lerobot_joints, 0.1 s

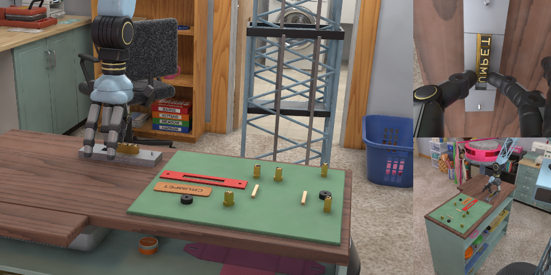R joints 57 78 15 86 -39 17 -7, 544 -484 848, 7 0 -100, 98 -16 7, 13, tips 0 -19 175, 30 95 177, 0 17 178, -30 94 177. Torso joints 841. Camera 1850 -148 1359, -93 -7 -35, -9 100 3
{"j1.pos": 57.2, "j2.pos": 78.2, "j3.pos": 14.7, "j4.pos": 86.2, "j5.pos": -39.2, "j6.pos": 17.4, "j7.pos": -7.3, "grip.pos": 8, "thumb_x.pos": 0.0, "thumb_y.pos": -19.0, "thumb_z.pos": 175.5, "index_x.pos": 30.3, "index_y.pos": 95.0, "index_z.pos": 176.7, "middle_x.pos": 0.0, "middle_y.pos": 16.8, "middle_z.pos": 178.1, "ring_x.pos": -30.3, "ring_y.pos": 94.2, "ring_z.pos": 176.6, "t1.pos": 841.2}

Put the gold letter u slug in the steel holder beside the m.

{"j1.pos": 57.2, "j2.pos": 78.2, "j3.pos": 14.7, "j4.pos": 86.2, "j5.pos": -39.2, "j6.pos": 17.4, "j7.pos": -7.3, "grip.pos": 14, "thumb_x.pos": 0.0, "thumb_y.pos": -24.5, "thumb_z.pos": 175.5, "index_x.pos": 30.3, "index_y.pos": 100.9, "index_z.pos": 173.3, "middle_x.pos": 0.0, "middle_y.pos": 21.8, "middle_z.pos": 178.1, "ring_x.pos": -30.3, "ring_y.pos": 100.7, "ring_z.pos": 173.6, "t1.pos": 841.2}
